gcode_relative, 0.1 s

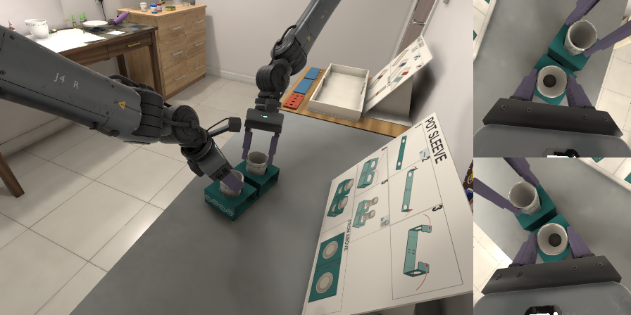R 221 -48 86, 25 53 -81, 90 -43 -1, 58. L 222 59 86, 21 -48 -85, -91 -41 0, 58. Base. Camera 523 -430 513, -48 64 -60, 77 63 5

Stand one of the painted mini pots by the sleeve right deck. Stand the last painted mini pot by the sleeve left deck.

T1 G91 G1 X-0.1 Y0.2 Z-3.8 A0.0 B0.0 C0.0 S54.4
T2 G91 G1 X0.3 Y-0.2 Z-3.7 A-0.1 B0.1 C-0.1 S54.2
